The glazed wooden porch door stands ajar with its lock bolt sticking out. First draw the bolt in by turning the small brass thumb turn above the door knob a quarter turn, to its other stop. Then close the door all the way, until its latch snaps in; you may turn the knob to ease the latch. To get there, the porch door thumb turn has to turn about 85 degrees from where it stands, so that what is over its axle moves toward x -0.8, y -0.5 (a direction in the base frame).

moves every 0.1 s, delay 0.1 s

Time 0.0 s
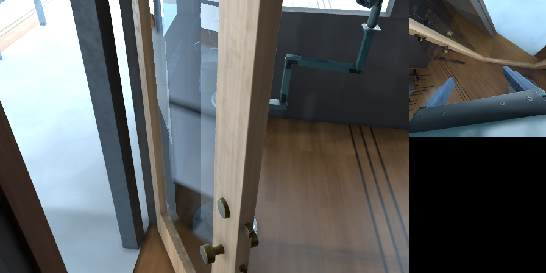C538 R508676535489580441430536562110

hold
R502501495499502500500
R504502486498505500497
R506504476496508500500
R508505469495510500500
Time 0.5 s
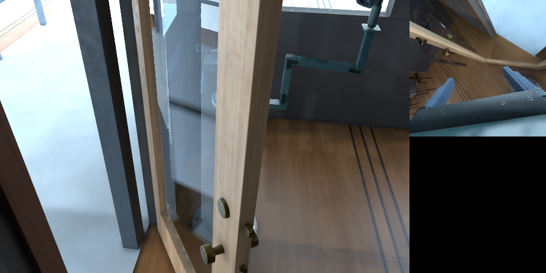C538 R509677531486578440434538565110

R509505466494511500493
R511506460493513500500
R513507454491516500493
R516508450489516499500
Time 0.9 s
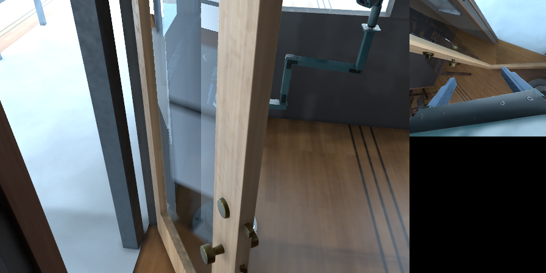C538 R514680512472571436448545573095

R517508449488516499491
R516508450487516499500
R516507452487515499490
R515507453487514499500
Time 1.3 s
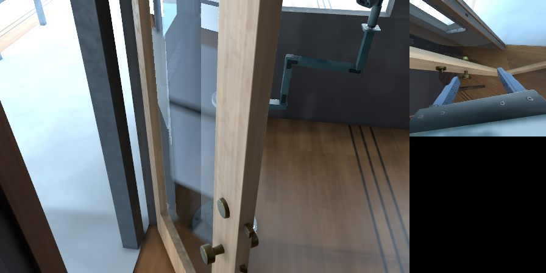C538 R520683493460561432464558574077

R515507452486514499491
R515507454485514499500
R514506456485513499490
R514506456485512499500
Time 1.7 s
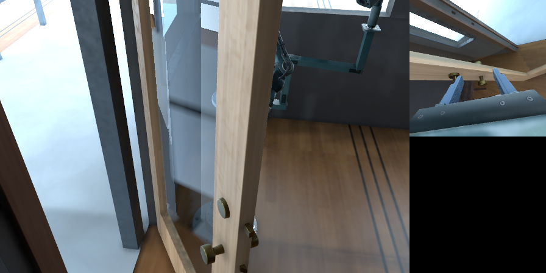C538 R526685473446548431480573566058

R513505457484511499492
R512505458483511499500
R511505460483510499493
R510505461483509499500
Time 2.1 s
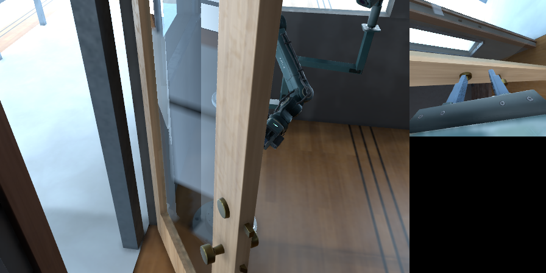C538 R532688452434531432493588547042

R509504463483509499495
R507504465482508499500
R506503467482507499500
R504503470484506500497
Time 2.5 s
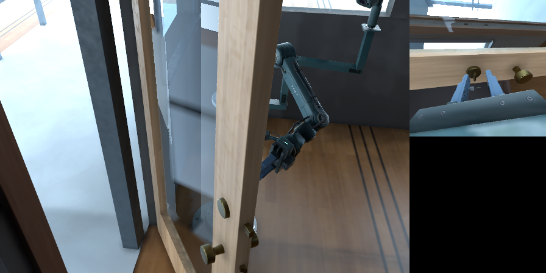C538 R535690437426515435499597523037

R502502475485505500500
R501502477486504500500
R501501482489502500500
R501500488493501500500
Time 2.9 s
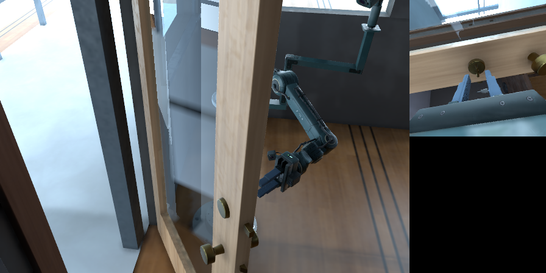C538 R536691428422503438500600504034

R500499494496501500500
hold
R500500500
hold
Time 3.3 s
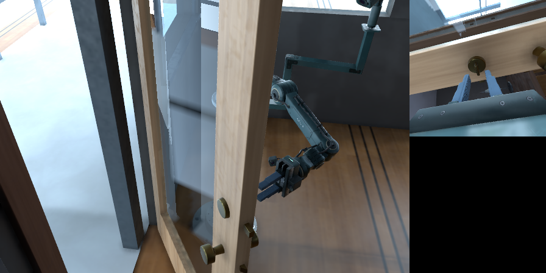C538 R536691426421500439500600500034

R499500499500500500497
R490500492
R481500485
R479500483
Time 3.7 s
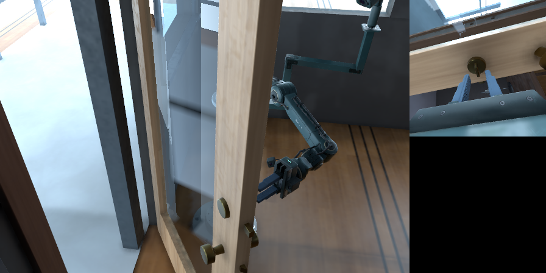C538 R533691424421501439500600500034

R484500486500499501493
R490501492
R497500497
hold
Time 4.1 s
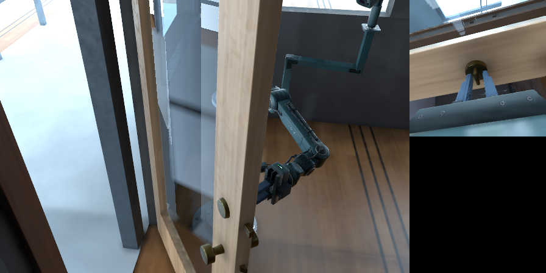C538 R527691419421500438500600501024

R500500500499500500476
hold
R500502500
hold
R500502500499500498500
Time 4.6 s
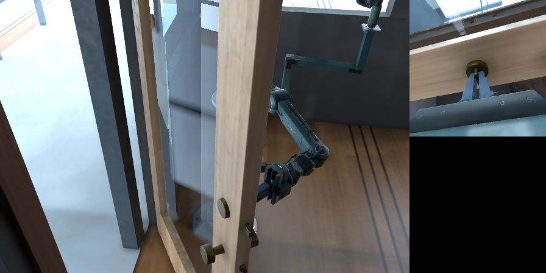C538 R527690419421499438500600499008

R500502500489500491500
R500502500478500482500
R500502500470500474500
R500502500465500469500
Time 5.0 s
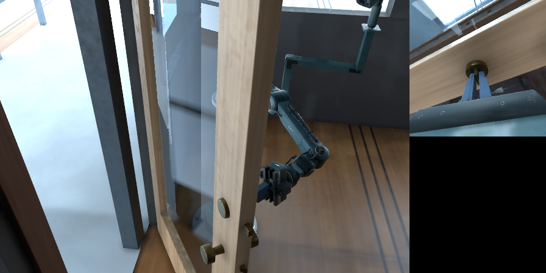C538 R527690419421498438515596477009

R500502500462499467500
R500502500462499467500
R500502500462499467500
R500502500463500469500
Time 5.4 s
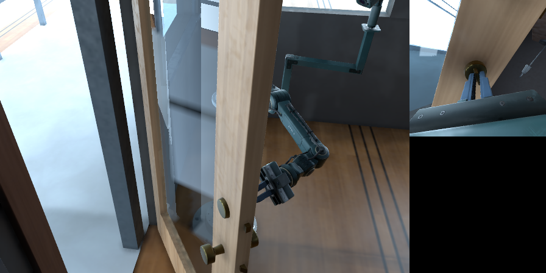C538 R527690419421498438551554433011

R500502500467500472500
R500502500475499478500
R501502500485499486500
R500502500494499494500
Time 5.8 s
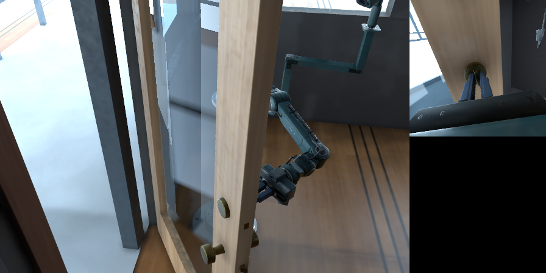C538 R527690419421499439561502421012

hold
hold
R500502500499499498516
hold
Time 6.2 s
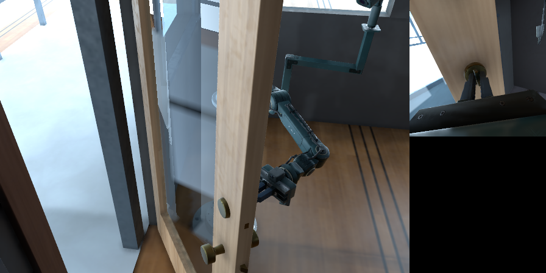C538 R527690419421499439561499421012

hold
hold
R500499499499500499500
R503500501500500498500
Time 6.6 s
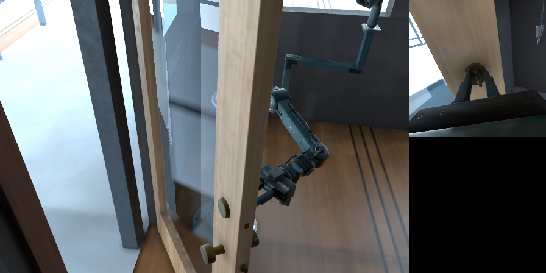C538 R527691419421500438562498421028

R508502505501500497503
R513505510503500492500
R514513513507501484517
R514519514509502478500
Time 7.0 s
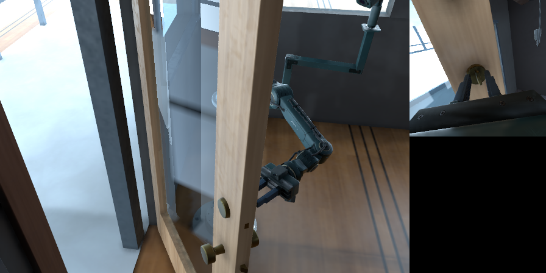C538 R531693422421509439561495421041

R512525513511502476521
R510528512511502475500
R508530511511502475508
R505532509511502475500
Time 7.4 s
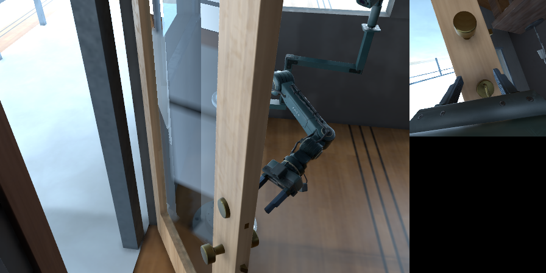C538 R536705428431549446554485417076

R503532506511501475500
R502531502511501474500
R502530499511502475500
R500526496511502476500
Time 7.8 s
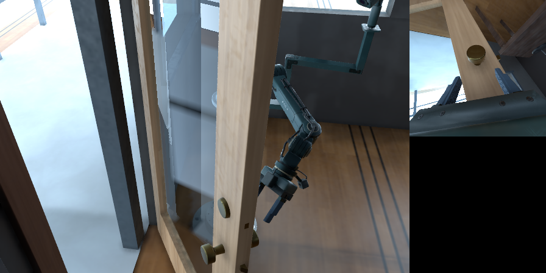C538 R537719429454578458545480413076

R499520492510501478500
R498514492507501482500
R499509493505501488500
R499504495503500493500
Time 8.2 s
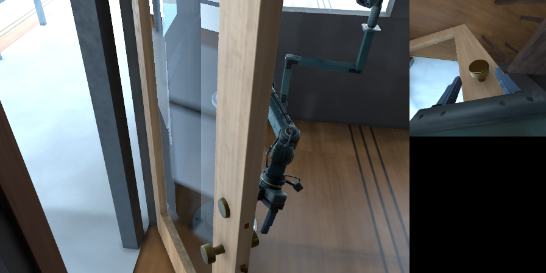C538 R537725427474591468539479410076

R500502498
hold
hold
R500501499500500500495
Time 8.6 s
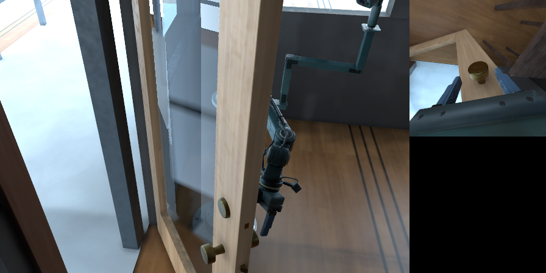C538 R537726426478593470538480410076

R498507497
R497514495500500500490
R496516495
R497513496
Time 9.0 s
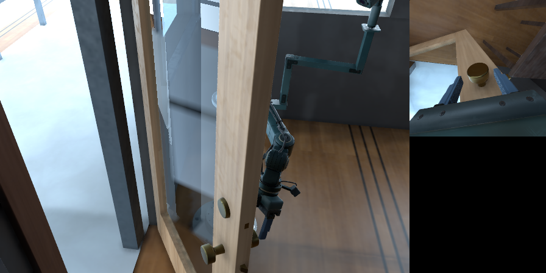C538 R536730425478593470538480410066

R499507497
R500503499
hold
R500500500500500500460
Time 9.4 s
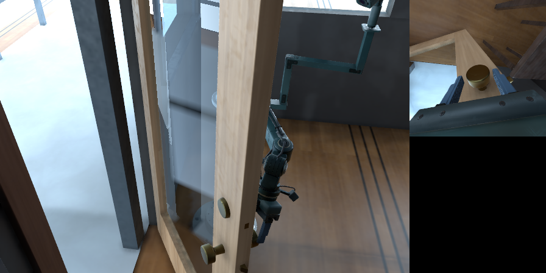C538 R535732424478593470538480410066

R500500500500500500460
R500500500500500500460
R500500500500500500460
R500500500500500500490
R500500500500500500490
R500500500500500500490
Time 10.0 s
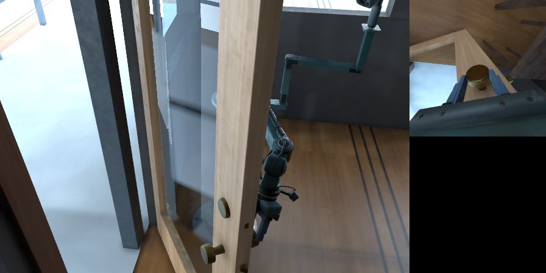C538 R536732424478593469538479410049

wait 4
R496501498499501500500
R492501496498501499500
R482502492495503498500
R474503488492504498500
R464504485490506497500
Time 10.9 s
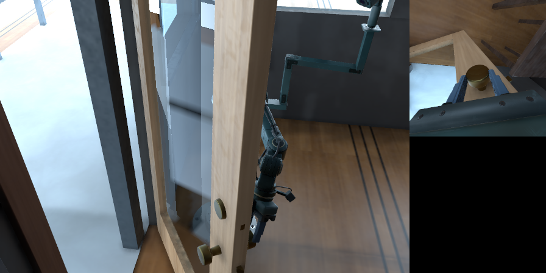C538 R532732422479592466536475410049

R457506483489506497500
R450507482488507496500
R446508482488508497500
R444508483488508497500
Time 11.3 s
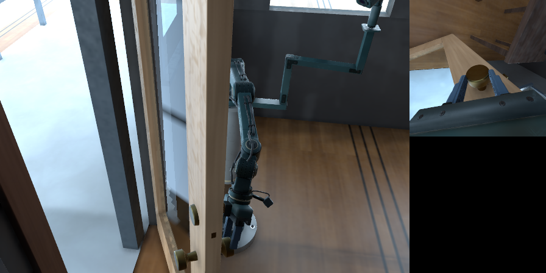C538 R514732415481586453526459413049

R445509485488508497500
R445509487488508497500
R445509488488508498500
R444509490487508498500
